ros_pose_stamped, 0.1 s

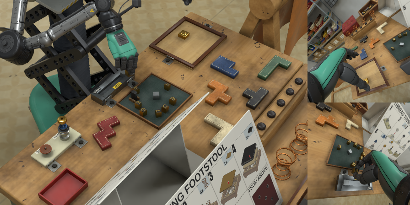R 483 -273 80, 1 0 -100, 92 -39 1, 5, tips 15 32 124, 16 59 125, 7 44 65, -10 41 58, -21 41 52. L 495 -48 240, 0 0 -100, -100 0 0, 96, tips 15 12 123, 21 -106 124, 4 -106 125, -13 -107 122, -28 -104 102. Camera 1206 -1244 1175, -38 59 -72, 83 56 2
right_pose: {position: {x: 0.4829, y: -0.2732, z: 0.0797}, orientation: {x: 0.834, y: 0.551, z: 0.003, w: 0.004}}
right_gripper: {position: 0.0046}
right_thumb: {thumb_x: 0.0154, thumb_y: 0.0318, thumb_z: 0.1242}
right_index: {index_x: 0.0157, index_y: 0.0586, index_z: 0.1254}
right_middle: {middle_x: 0.0067, middle_y: 0.0442, middle_z: 0.0650}
right_ring: {ring_x: -0.0097, ring_y: 0.0408, ring_z: 0.0576}
right_little: {little_x: -0.0213, little_y: 0.0407, little_z: 0.0523}
left_pose: {position: {x: 0.4947, y: -0.0477, z: 0.2397}, orientation: {x: 0.707, y: -0.707, z: 0.000, w: 0.001}}
left_gripper: {position: 0.0960}
left_thumb: {thumb_x: 0.0151, thumb_y: 0.0120, thumb_z: 0.1231}
left_index: {index_x: 0.0211, index_y: -0.1057, index_z: 0.1242}
left_middle: {middle_x: 0.0040, middle_y: -0.1062, middle_z: 0.1253}
left_ring: {ring_x: -0.0125, ring_y: -0.1069, ring_z: 0.1216}
left_little: {little_x: -0.0281, little_y: -0.1044, little_z: 0.1022}

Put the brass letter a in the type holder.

right_pose: {position: {x: 0.4527, y: -0.2796, z: 0.0703}, orientation: {x: 0.786, y: 0.618, z: 0.000, w: 0.001}}
right_gripper: {position: 0.0000}
right_thumb: {thumb_x: 0.0163, thumb_y: 0.0459, thumb_z: 0.1201}
right_index: {index_x: 0.0179, index_y: 0.0455, index_z: 0.1209}
right_middle: {middle_x: 0.0067, middle_y: 0.0442, middle_z: 0.0637}
right_ring: {ring_x: -0.0099, ring_y: 0.0410, ring_z: 0.0574}
right_little: {little_x: -0.0210, little_y: 0.0408, little_z: 0.0514}
left_pose: {position: {x: 0.4949, y: -0.0472, z: 0.2397}, orientation: {x: 0.707, y: -0.707, z: 0.000, w: 0.000}}
